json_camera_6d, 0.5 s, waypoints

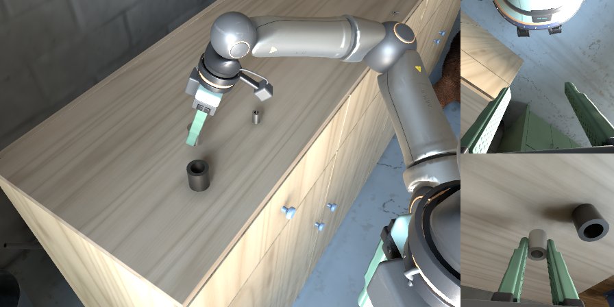R -67 -40 775, -31 59 75, -23 72 -66, 24. L 128 155 318, 3 68 73, 18 72 -67, 80. Camera 596, -3 -68 -73
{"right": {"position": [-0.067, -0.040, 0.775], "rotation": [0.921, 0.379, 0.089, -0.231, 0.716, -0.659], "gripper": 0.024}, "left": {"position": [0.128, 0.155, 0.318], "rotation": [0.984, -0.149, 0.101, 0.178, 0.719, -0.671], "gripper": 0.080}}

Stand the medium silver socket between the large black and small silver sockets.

{"right": {"position": [-0.005, -0.030, 0.796], "rotation": [0.912, 0.406, 0.055, -0.277, 0.711, -0.646], "gripper": 0.000}, "left": {"position": [0.127, 0.155, 0.318], "rotation": [0.984, -0.148, 0.102, 0.178, 0.719, -0.672], "gripper": 0.080}}
